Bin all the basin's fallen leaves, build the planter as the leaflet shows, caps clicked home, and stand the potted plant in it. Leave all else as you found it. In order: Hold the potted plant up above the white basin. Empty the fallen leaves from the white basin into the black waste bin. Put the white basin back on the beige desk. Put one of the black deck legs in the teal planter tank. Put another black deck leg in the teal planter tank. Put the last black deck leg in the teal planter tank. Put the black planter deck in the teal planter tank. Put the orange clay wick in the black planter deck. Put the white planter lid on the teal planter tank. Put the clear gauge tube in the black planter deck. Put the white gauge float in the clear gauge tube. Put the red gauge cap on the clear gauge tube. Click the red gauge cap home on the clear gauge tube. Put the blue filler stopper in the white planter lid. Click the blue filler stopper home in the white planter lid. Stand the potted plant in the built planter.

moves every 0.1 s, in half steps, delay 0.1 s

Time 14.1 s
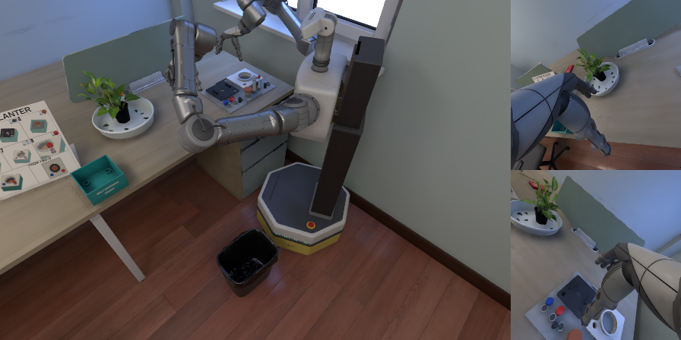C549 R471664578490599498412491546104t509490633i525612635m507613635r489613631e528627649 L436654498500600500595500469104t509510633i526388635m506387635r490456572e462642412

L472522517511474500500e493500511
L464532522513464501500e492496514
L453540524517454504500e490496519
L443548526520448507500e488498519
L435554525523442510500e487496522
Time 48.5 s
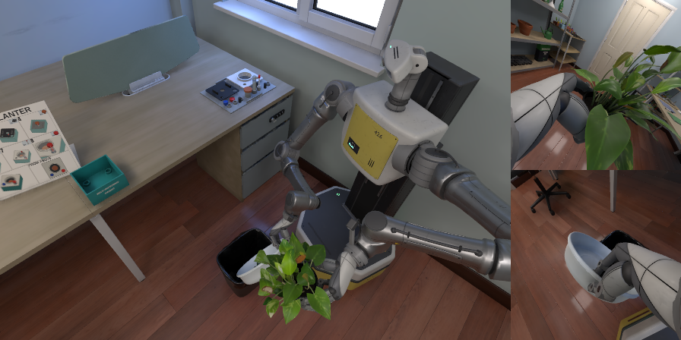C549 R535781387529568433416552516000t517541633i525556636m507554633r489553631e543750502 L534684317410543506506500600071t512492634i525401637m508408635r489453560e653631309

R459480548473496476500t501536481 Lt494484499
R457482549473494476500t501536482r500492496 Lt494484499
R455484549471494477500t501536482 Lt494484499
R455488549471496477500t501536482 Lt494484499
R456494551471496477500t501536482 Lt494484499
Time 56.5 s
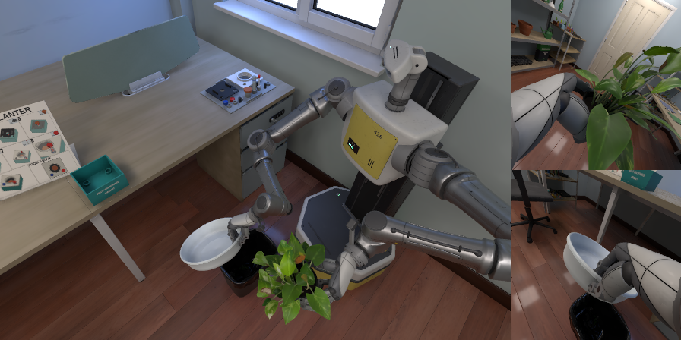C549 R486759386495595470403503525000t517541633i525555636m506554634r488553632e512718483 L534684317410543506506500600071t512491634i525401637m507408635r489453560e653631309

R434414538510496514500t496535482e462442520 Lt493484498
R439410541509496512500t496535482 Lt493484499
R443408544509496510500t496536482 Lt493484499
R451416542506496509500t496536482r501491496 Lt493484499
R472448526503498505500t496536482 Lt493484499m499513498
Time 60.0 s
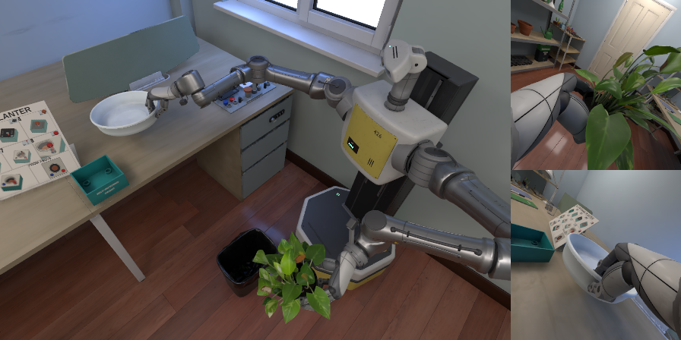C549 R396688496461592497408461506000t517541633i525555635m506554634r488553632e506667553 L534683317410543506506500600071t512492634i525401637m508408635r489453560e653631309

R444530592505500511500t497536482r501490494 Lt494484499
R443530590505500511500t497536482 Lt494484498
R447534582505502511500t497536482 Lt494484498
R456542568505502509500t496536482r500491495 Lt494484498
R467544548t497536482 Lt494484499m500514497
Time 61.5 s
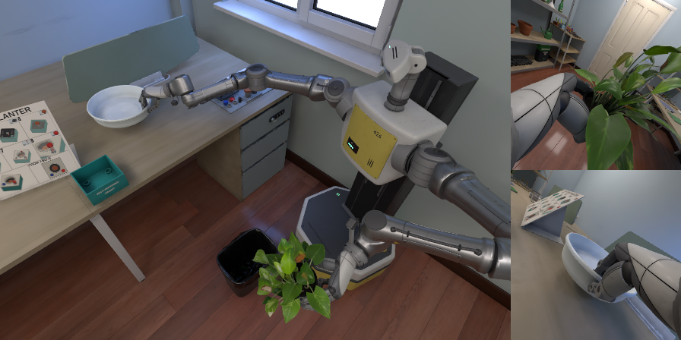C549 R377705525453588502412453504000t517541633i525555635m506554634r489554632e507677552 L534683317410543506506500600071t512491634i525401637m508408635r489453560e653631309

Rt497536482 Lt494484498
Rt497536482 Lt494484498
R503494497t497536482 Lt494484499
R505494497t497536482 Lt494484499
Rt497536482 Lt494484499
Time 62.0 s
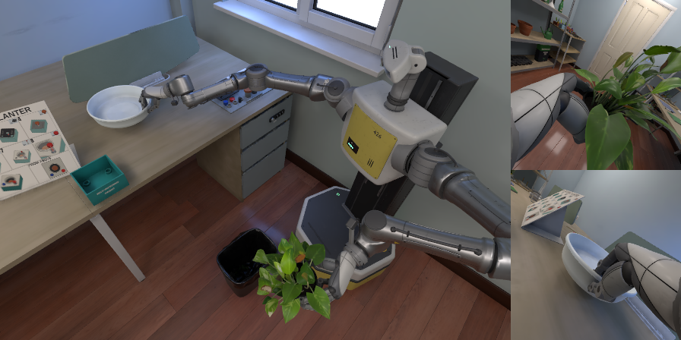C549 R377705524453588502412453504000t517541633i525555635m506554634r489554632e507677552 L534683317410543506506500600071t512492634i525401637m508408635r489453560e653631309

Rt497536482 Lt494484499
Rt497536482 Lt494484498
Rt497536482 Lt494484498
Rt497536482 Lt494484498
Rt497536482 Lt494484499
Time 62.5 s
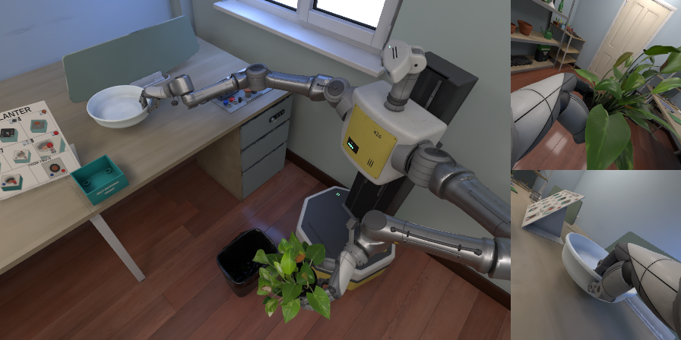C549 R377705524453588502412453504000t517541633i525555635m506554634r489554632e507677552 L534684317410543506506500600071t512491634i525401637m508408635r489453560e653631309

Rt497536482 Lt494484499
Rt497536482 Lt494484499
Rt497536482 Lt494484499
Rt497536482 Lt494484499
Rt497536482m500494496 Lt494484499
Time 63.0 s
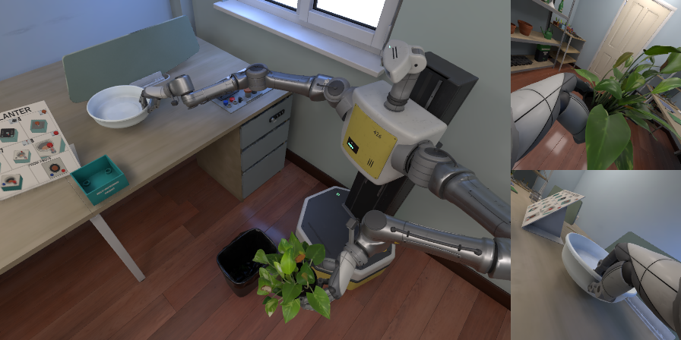C549 R377705524453588502412453504000t517541633i525555635m506554634r489554632e507677552 L534684317410543506506500600071t512492634i525401637m508408635r489453560e653631309

Rt497536482 Lt494484499
Rt497536482 Lt494484498
Rt497535482 Lt494484498
Rt497535482m499494497 Lt494484498
Rt497535482 Lt494484499
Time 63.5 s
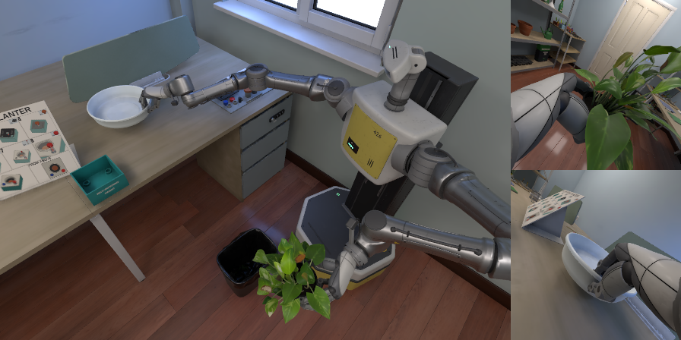C549 R377705524453588502412453504000t517541633i525555635m507554633r489554632e507677552 L534683317410543506506500600071t512491634i525401637m508408635r489453560e653631309

Rt497535482 Lt494484499
Rt497535482 Lt494484499
Rt497535482 Lt494484499
Rt497535482 Lt494484499
Rt497535482 Lt494484499
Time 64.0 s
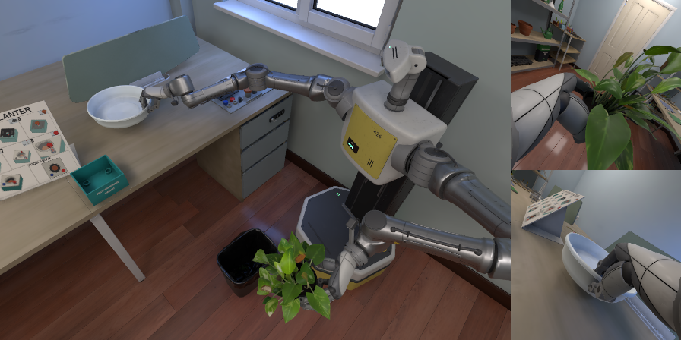C549 R377705524453588502412453504000t517541633i525555635m506554634r489554632e507677552 L534684317410543506506500600071t512492634i525401637m508408635r489453560e653631309

Rt497536482 Lt494484499
Rt497536482 Lt494484499
Rt497535482 Lt494484498
Rt497535482 Lt494484498
Rt497535482 Lt494484498
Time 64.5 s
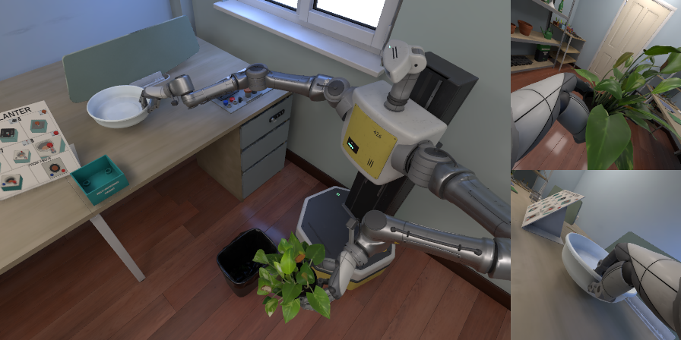C549 R377705524453588502412453504000t517541633i525555635m506554634r489554632e507677552 L534683317410543506506500600071t512491634i525401637m508408635r489453560e653631309

Rt497536482 Lt494484499m500514497
Rt497536482 Lt494484499
Rt497535482 Lt494484499
Rt497535482 Lt495484499
Rt497535482 Lt495484499
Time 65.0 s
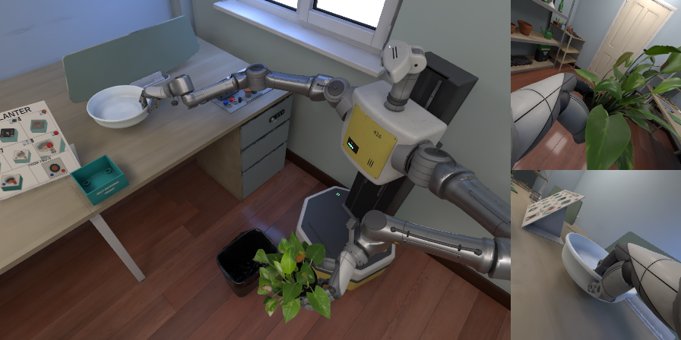C549 R377705524453588502412453504000t517541633i525555635m506554634r489554632e507677552 L534684317410543506506500600071t512492634i525401637m508408635r489453560e653631309

Rt497536482 Lt495484499
Rt497536482 Lt495484499
Rt497535482 Lt495483499
Rt497535482 Lt495483499
Rt497535482r500490494 Lt495484499
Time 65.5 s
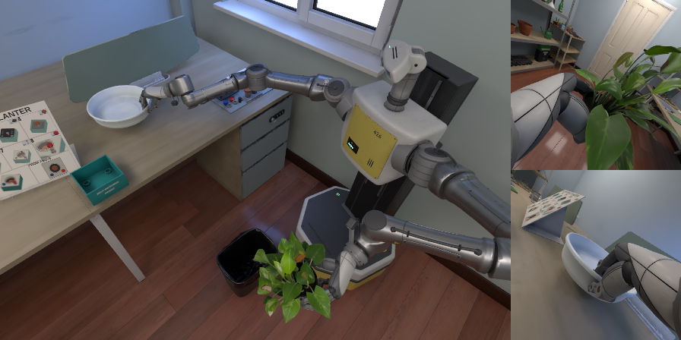C549 R377705524453588502412453504000t517541633i525555635m506554634r489554632e507677552 L534683317410543506506500600071t512492634i525401637m508408635r489453560e653631309

Rt497536482 Lt495484499
Rt497536482 Lt495484499
Rt497535482r500491495 Lt495484499
Rt497535482 Lt495484499
Rt497535482 Lt495484499
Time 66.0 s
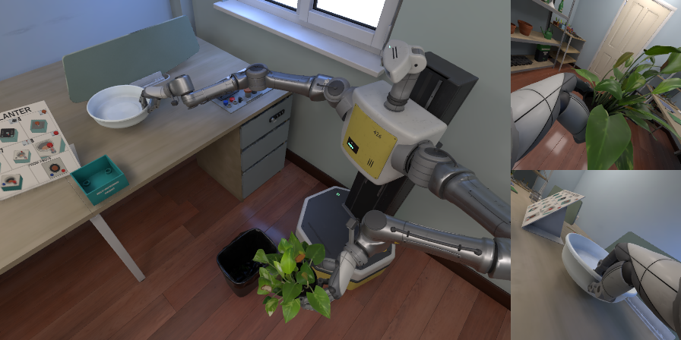C549 R377705524453588502412453504000t517541633i525555635m506554634r490554631e507677552 L534683317410543506506500600071t512492634i525401637m508408635r489453560e653631309

Rt497535482i493473484 Lt495484499
Rt497535482 Lt495484499
Rt497535482 Lt495484499
Rt497536482i493474485 Lt495484499
Rt497536482m500494496 Lt495484499
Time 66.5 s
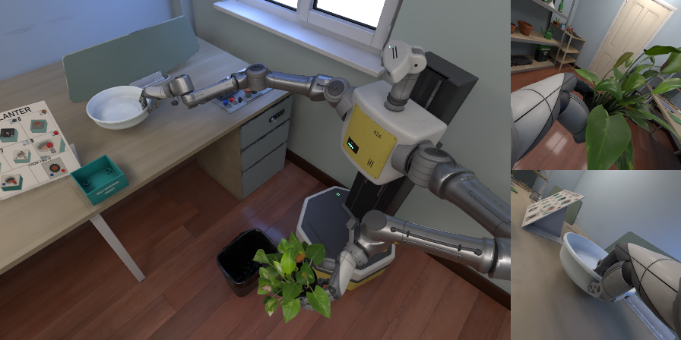C549 R377705524453588502412453504000t517541633i525555635m506554634r490555631e507677552 L534684317410543506506500600071t512492634i525401637m508408635r489453560e653631309

Rt497536482 Lt495484499
Rt497536482 Lt495484499
Rt497536482 Lt495484499
Rt497536482m500494497 Lt495484499m499514498
Rt497536482 Lt495484499
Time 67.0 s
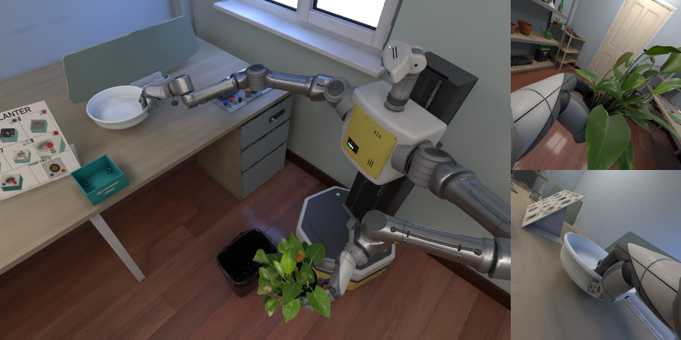C549 R377705524453588502412453504000t517541633i525555635m506554633r490555631e507677552 L534684317410543506506500600071t512492634i525401637m508408635r489453560e653631309

Rt497536482 Lt495484499
Rt497536482 Lt495484499
Rt497536482 Lt495484499
Rt497536482 Lt495484499
Rt497536482 Lt495484499
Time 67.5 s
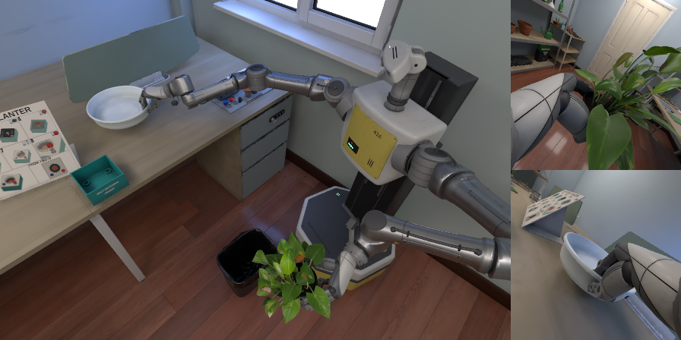C549 R377705524453588502412453504000t517541633i525555635m507554634r490555631e507677552 L534683317410543506506500600071t512492634i525401637m507408635r489453560e653631309

Rt497536482 Lt495484499
Rt497536482 Lt495484498
Rt497536482 Lt495484498
Rt497536482r499490494 Lt495484499
Rt497536482 Lt495484499
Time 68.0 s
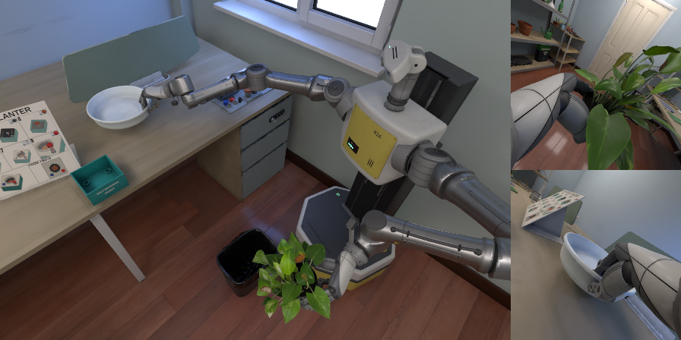C549 R377705524453588502412453504000t517541633i525555635m507554634r490555631e507677552 L534683317410543506506500600071t512491634i525401637m507408635r489453560e653631309

Rt497536482 Lt495484499
Rt497536482 Lt495484499
Rt497536482 Lt495484499
Rt497536482 Lt495484499
Rt497536482 Lt495484499
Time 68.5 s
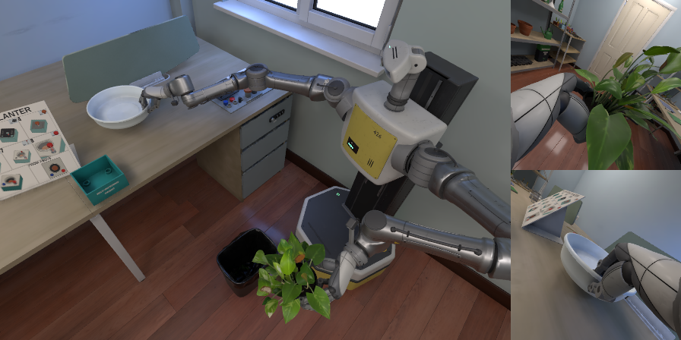C549 R377705524453588502412453504000t517541633i525555635m507554634r488555631e507677552 L534684317410543506506500600071t512491634i525401637m507408635r489453560e653631309

Rt497536482 Lt495484499
Rt497536482 Lt495484499
Rt497536482 Lt495484498
Rt497536482 Lt495484498
Rt497536482 Lt495484499
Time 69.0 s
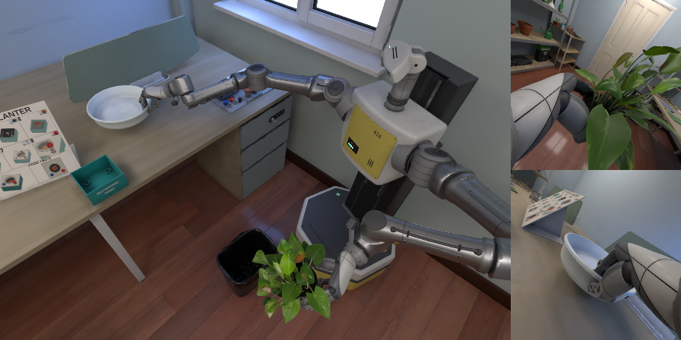C549 R377705524453588502412453504000t517541633i525555635m507554634r488555631e507677552 L534684317410543506506500600071t512491634i525401637m507408635r489453560e653631309

Rt497536482 Lt495484499
Rt497536482 Lt495484499
Rt497536482 Lt495484499
Rt497536482 Lt495484499
Rt497536482 Lt495484499
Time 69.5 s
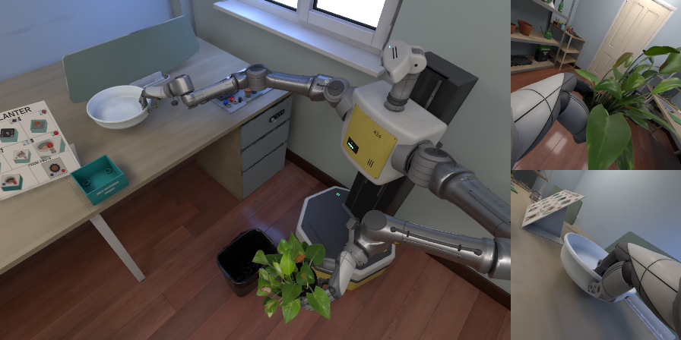C549 R377705524453588502412453504000t517541633i525555635m507554634r488555631e507677552 L534684317410543506506500600071t512491634i525401637m507408635r489453560e653631309

Rt497536482 Lt494484499
Rt497536482 Lt494484499
Rt497536482 Lt494484498
Rt497536482 Lt494484498
Rt497536482 Lt494484498
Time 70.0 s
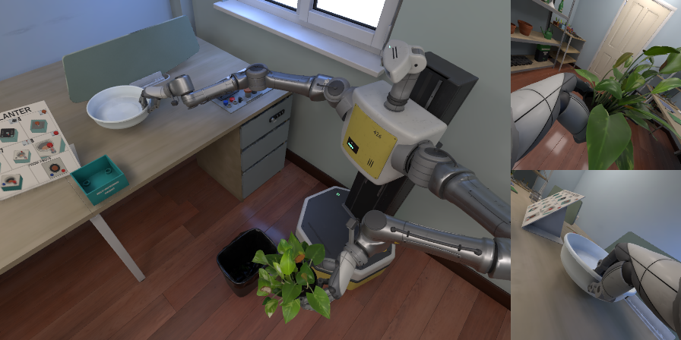C549 R377705524453588502412453504000t517541633i525555635m507554634r488555631e507677552 L534684317410543506506500600071t512491634i525401637m507408635r489453560e653631309

Rt497536482 Lt494484499
Rt497536482 Lt494484499
Rt497536482 Lt494484499
Rt497536482 Lt494484499
Rt497536482 Lt494484499
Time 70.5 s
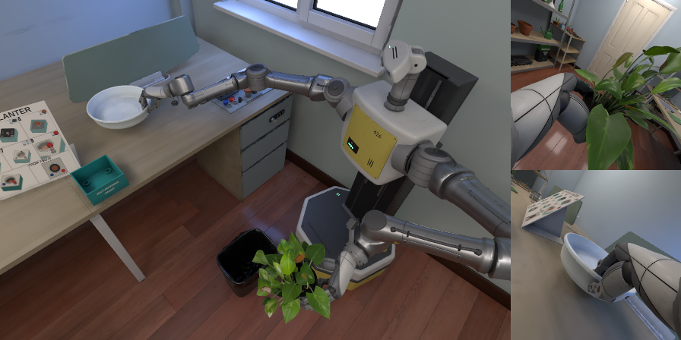C549 R377705524453588502412453504000t517541633i525555635m507554634r488555631e507677552 L534683317410543506506500600071t512491634i525401637m507408635r489453560e653631309

Rt497536482 Lt494484499
Rt497536482 Lt494484498
Rt497536482 Lt494484498
Rt497536482 Lt494484498
Rt497536482 Lt494484499
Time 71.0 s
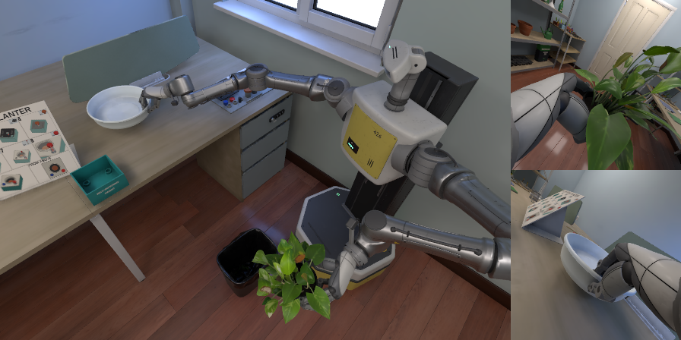C549 R377705524453588502412453504000t517541633i525555635m507554634r488555631e507677552 L534684317410543506506500600071t512491634i525401637m507408635r489453560e653631309

R502500499t497536482 Lt494484499
R502514499500500500500t497536482 Lt494484499
R502532499499500498500t497536482e495510489 Lt494484499
R501546498501500498500t497536482 Lt494484499
R501546498500500494500t497536482 Lt494484499
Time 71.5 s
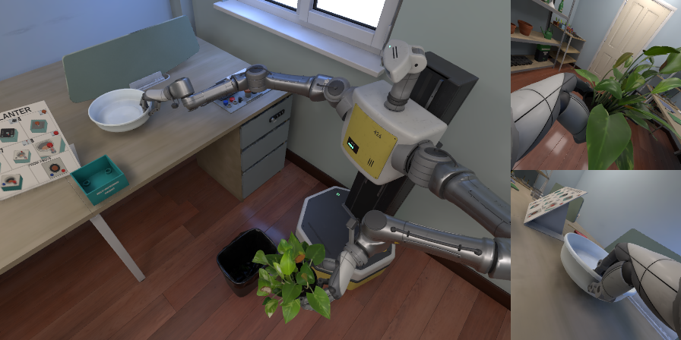C549 R377710524455589502411455504000t517541633i525555635m507554634r488555631e507678551 L534683317410543506506500600071t512491634i525401637m507408635r489453560e653631309

R501540498499500488500t497536482m499494496 Lt494484498
R501524498498500486500t497536482 Lt494484498
R502512499497500490500t497536482 Lt494484498
R502506501498500494500t497536482 Lt494484499
Rt497536482 Lt494484499
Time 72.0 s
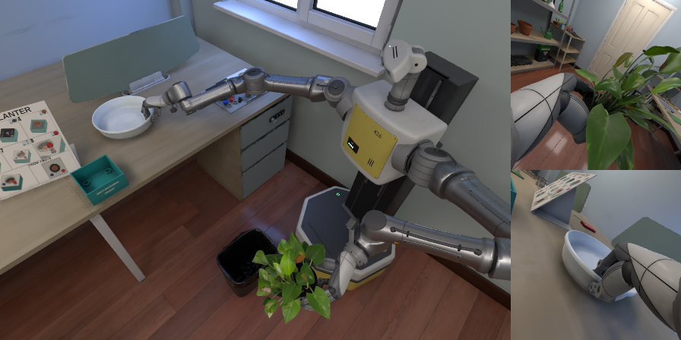C549 R377719524464593500407464505000t517541633i525555635m506554633r488554631e505679547 L534684317410543506506500600071t512491634i525401637m507408635r489453560e653631309

R502498499t497536482i493474485 Lt494484499
R502498499500500500500t496536482m500494497 Lt494484499
Rt496536482 Lt494484499
Rt496536482 Lt494484499
R502498499499500498500t497523491i496483492m499496498r501495497 Lt494484498
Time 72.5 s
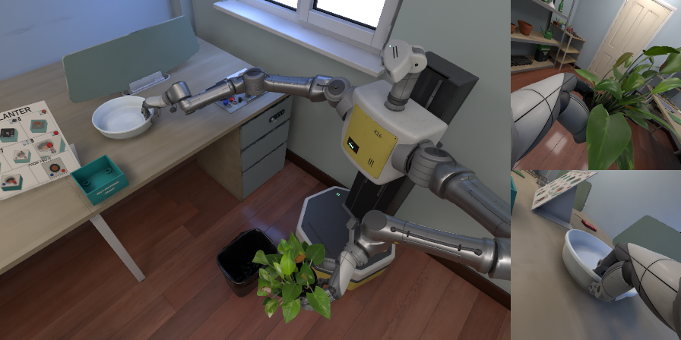C549 R377719524465594500406465504000t517541633i525555635m507554633r488554631e504679546 L534683317410543506506500600071t512491634i525401637m507408635r489453560e653631309

Rt499504499i499497499m500499500r500499500 Lt494484498
Rt500499500i501500500m500501500r500501500 Lt494484498
Ri501501500 Lt494484499
Rt500500499i501500499m500501499r500501499 Lt494484499
Rt500499499i500500499m500501499 Lt494484499
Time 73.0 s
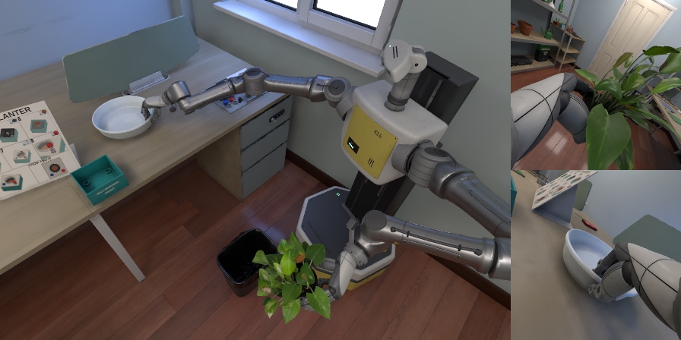C549 R377719523466594500406466505001t517539634i525557636m507555634r488556631e504679546 L534684317410543506506500600071t512491634i525401637m507408635r489453560e653631309

Rt499496500i500503500m500504500r500504500 Lt494484499
Rt499492500i500511499m500510501r500511500 Lt494484499
Rt498489501i500516499m500514502r500514501 Lt494484499
Rt498489501i500515500m500515502r500514501 Lt494484498
Rt499494501i500508501r501510501 Lt494484498
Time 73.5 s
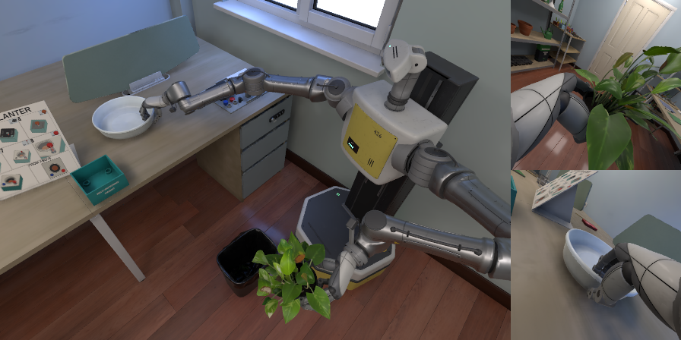C549 R377719523466594500406466505023t515529634i525569634m507567634r488568631e504679546 L534684317410543506506500600071t512491634i525401637m507408635r489453560e653631309

Rt500499501 Lt494484498
Rt500501500 Lt494484499
Lt494484499
Lt494484499
Lt494484499
Lt494484499
Lt494484499
Lt494484498
Lt494484498
Lt494484498
R502498501 Lt494484499
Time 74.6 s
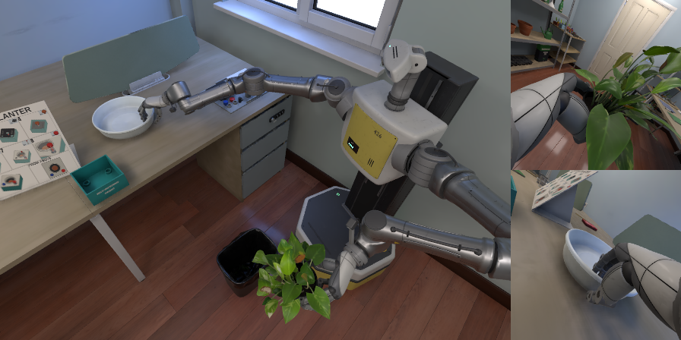C549 R377719524466594500406466505032t515526634i525574635m507574635r489575632e504679546 L534684317410543506506500600071t512491634i525401637m507408635r489453560e653631309

Lt494484499
Lt494484499m500515497
R504498501 Lt494484499m500514497
Lt494484499
Lt494484498
R506486500 Lt494484498
R512470499 Lt494484499
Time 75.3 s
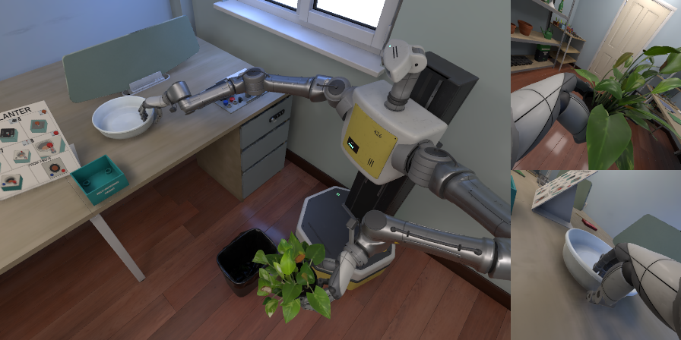C549 R377719524466594500406466505032t515526634i525574635m507574635r489575632e504679546 L534683317410543506506500600071t512492634i525401637m507408635r489453560e653631309

R518446499 Lt494484499
R523430500 Lt494484499
R518424499 Lt494484499
R515428500 Lt494484499
R508444500 Lt494484499
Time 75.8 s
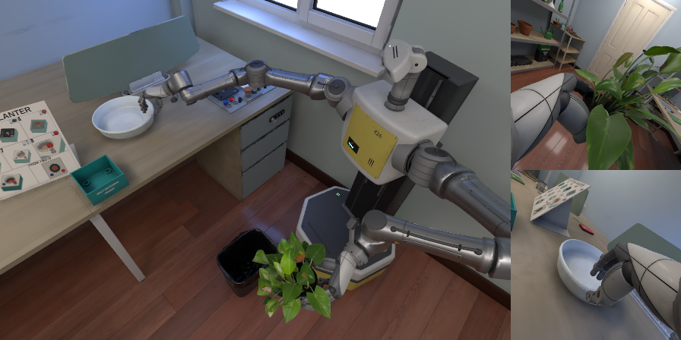C549 R381704524465594500406465505032t515526634i525574635m507574635r489575632e506672552 L534683317410543506506500600071t512492634i525401637m507408635r489453560e653631309

R506462500 Lt494484499
R504480501 Lt494484499
Lt494484498
Lt494484498
Lt494484498
Lt494484499
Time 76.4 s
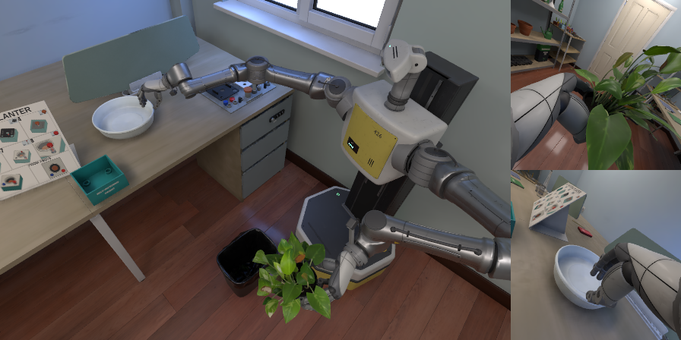C549 R382698524466594500406466505032t515526634i525574635m507574635r489575632e507668553 L534684317410543506506500600071t512492634i525401637m507408635r489453560e653631309

R502490499e497488495 L502490499t494484499e496494499
R502474499e497472495 L502474499t494484499e496478499
R502456501e497460495 L504458501t494484499e496462499
R504450501e497456495 L504450501t494484499e496454499
R504452501e497456495 L502452501t494484499e496454499
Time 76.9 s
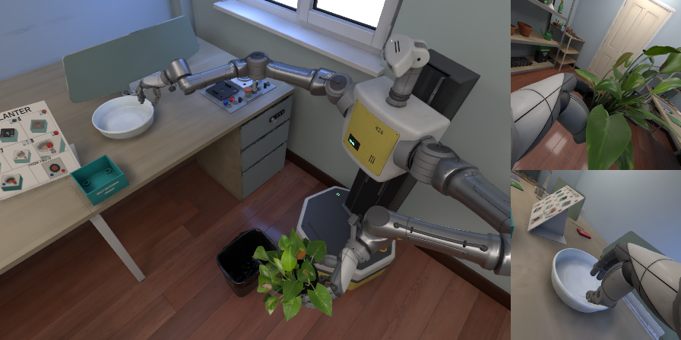C549 R381692524466594500406466505032t515526634i525574635m507574635r489575632e507663553 L534677317410543506506500600071t512492634i525401637m507408635r489453560e653626309

R502462499e497464495 L502462499t494484499e494460500
R502478499e496480493 L502478499t494484499e494476500
Lt494484499
Lt494484499
Lt494484498
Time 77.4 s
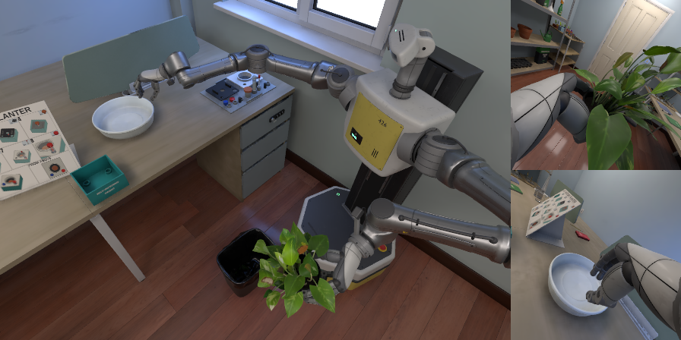C549 R382686524466594500406466505032t515526634i525574635m507574635r489575632e507655553 L534672317410544506506500600071t512492634i525401637m507408635r489453560e653618309

Lt494484498
Lt494484498
Rt500498501i500503501m500499499 Lt494484499
Rt498489502i498514503m499487490r499491496 Lt494484499
Rt496476502i496527502m499476473r499475480 Lt494484499
Rt495469499i494531499m500477458r500467457 Lt494484499
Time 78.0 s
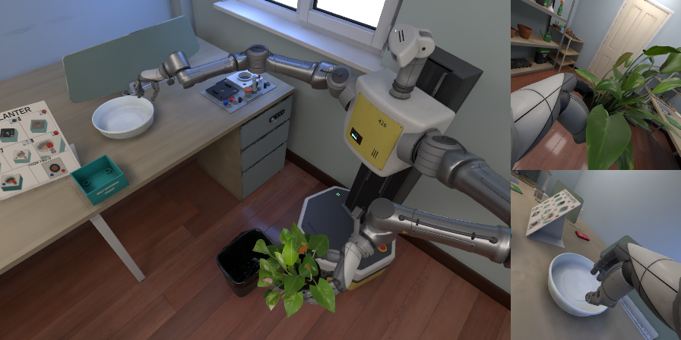C549 R382686524466594500406466505038t513520636i524583638m506566629r488570629e507655553 L534671317410543506506500600071t512492634i525401637m507408635r489453560e653618309

Rt496474497i494523496m501486461r501479449 Lt494484499
Ri495512496m501496476r501493462 Lt494484499
Ri497505498m500498490r501500485 Lt494484499
Rm500500494r500500494 Lt494484499
Rt500502501i499500500r500501497 Lt494484499
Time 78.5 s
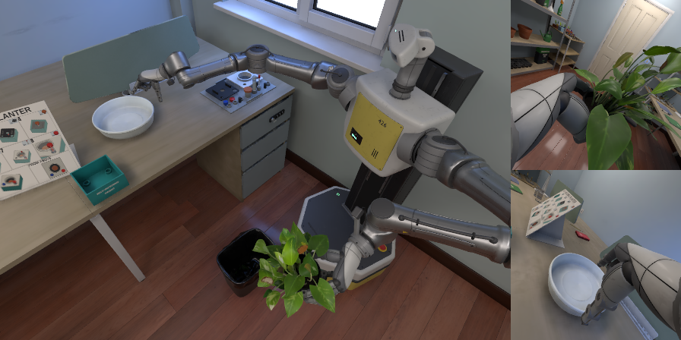C549 R382686524466594500406466505072t509490633i517609635m506547584r489542574e507655553 L534671317410543506506500600071t512492634i525401637m507408635r489453560e653618309

R516500504504502499500t501506501i500497500 Lt494484499
R533504508509502495500t502510501i500494500 Lt494484498
R558510516516504492500t502510500i500491500 Lt493484498
R578514521524506488500i500490500 Lt493484498
R594518525527506485500t501504499i500490500 Lt493484499m501514498
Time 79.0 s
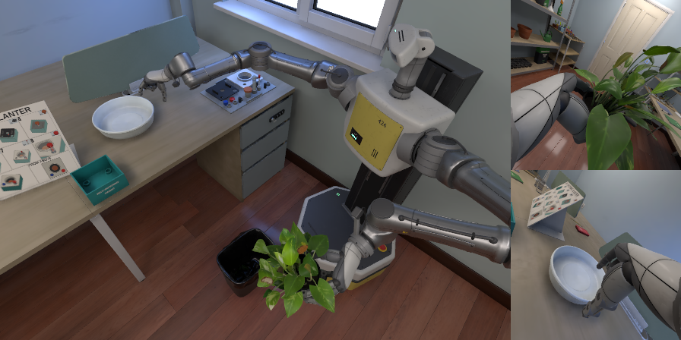C549 R390688526470595509405469504057t510501635i516601635m506547581r489544571e510654558 L534671317410543506506500600071t512492634i525401637m507408635r489453560e653618309

R602520527528508482500t501506500i500490500 Lt494484499
R605522528530508480500t502509500i500489500 Lt493484499
R604524526530508480500t502511500i500489500e529474532 Lt494484499
R602524527530508482500t502511500i500489500e525470524 Lt494484498
R600524527530508482500t502511500i500489500e522480521 Lt494484498
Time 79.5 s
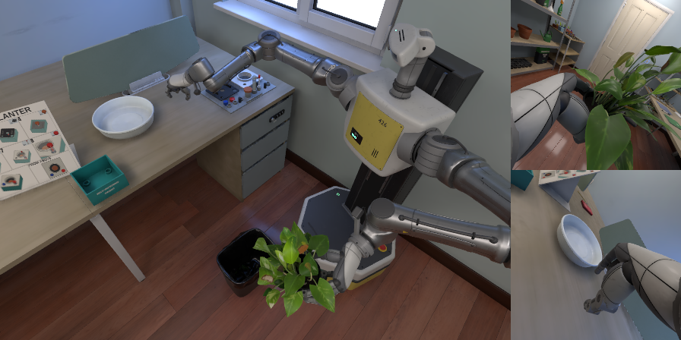C549 R417694534485592535402482504037t512512634i516584636m506547581r489544571e519648570 L534671317410543506506500600071t512492634i525401637m509408635r489453560e653618309

R598524526528508480500t502509500i500489500e519488518 Lt494484498
R596522526528508480500t501508500i500495500e516490514 Lt494484499
R592520525526508483500t501507501i500495500e513492511 Lt494484499
R585520523524508483500t500502500e510494508 Lt494484499m499514497
R565516518519506487500t500510497i501485496m500500498r500500499 Lt494484499
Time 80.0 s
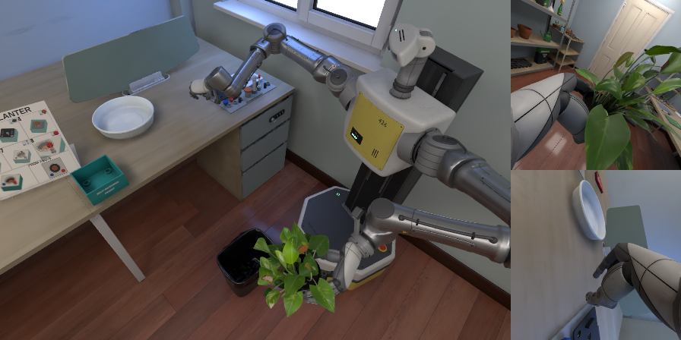C549 R442700542500582558400495508019t514525634i517573636m506547581r489544571e526643576 L534671317410543506506500600071t512492634i525401637m509408635r489453560e653618309

R544510511514504490500t500502500i499499500m500500499r500499500 Lt494484499
R524504506t500501500i500501500r500500501 Lt494484499
R511500503t500509498i501493498m500500499r500500499 Lt494484499
Rt500501500i500503500m500500501r500501500 Lt494484499
Rt500500501 Lt494484499
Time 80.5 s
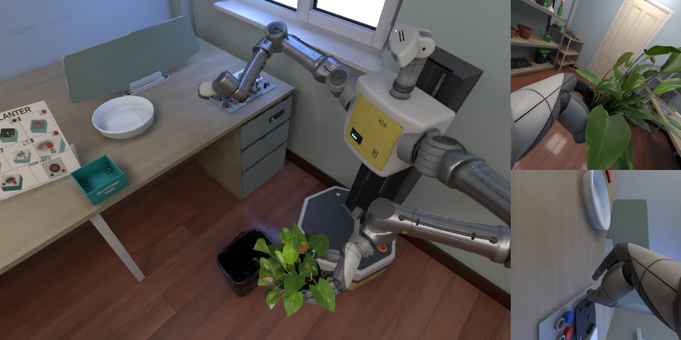C549 R450702544506577564400500510007t516533633i517564634m507547579r489544571e528642577 L534671317410543506506500600071t512492634i525401637m508408635r489453560e653619309

Rr500500501 Lt494484499
Lt494484499 B502504494
Lt495484499 B505512480
Lt495484499 B510522462
Lt495483499 B515530447
